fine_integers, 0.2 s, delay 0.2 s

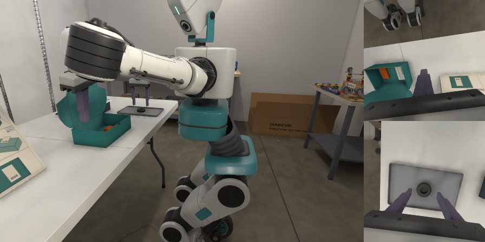R 512 -426 799, 0 0 -100, 100 0 0, 84. L 429 253 925, 17 -14 -98, 0 99 -14, 0. Base. Camera -34 842 1157, 19 -92 -33, -98 -21 2
51154,-42572,79891,22257,22171,37,8378,42950,25338,92540,-198,29651,-2091,0,0,0,0

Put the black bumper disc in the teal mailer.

51070,-42556,78163,22235,22154,21,7878,42953,25365,92544,-198,29651,-2091,6,-1,0,-1
